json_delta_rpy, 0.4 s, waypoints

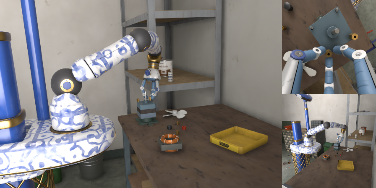R 459 285 120, -21 -22 -95, -47 88 -10, 20, tips 0 -17 145, 16 10 146, -16 9 146. Base. Camera 117 -959 420, 22 95 -21, 97 -24 -5

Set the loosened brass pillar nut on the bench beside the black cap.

{"arm": {"position": {"x": 0.7, "y": 0.2, "z": 0.0}, "rotation": {"roll": -4.5, "pitch": -14.3, "yaw": -49.7}, "grip": 0.16, "thumb": {"thumb_x": 0.0, "thumb_y": -1.4, "thumb_z": 1.0}, "index": {"index_x": -0.2, "index_y": 0.1, "index_z": -0.1}, "middle": {"middle_x": -0.3, "middle_y": 0.1, "middle_z": -0.4}}}
